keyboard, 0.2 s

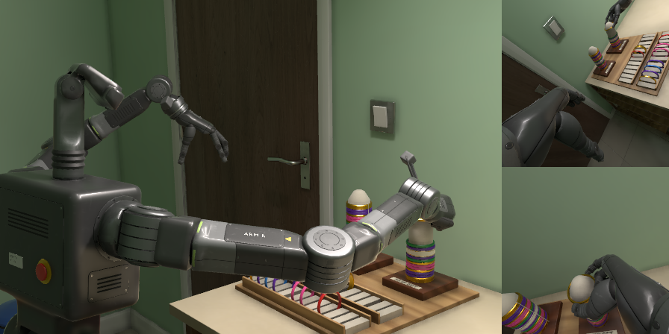R 392 497 1601, -21 58 79, 96 -1 27, 42, tips 15 8 125, 15 86 125, 6 45 62, -10 43 56, -22 41 51. L -145 396 1867, 0 100 0, -99 0 -10, 96, tips 15 12 123, 21 -106 124, 4 -106 125, -13 -107 122, -28 -104 102. Base. Camera 691, -1 22 98, 100 3 0

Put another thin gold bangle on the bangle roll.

R> d1 f19 i2 x15
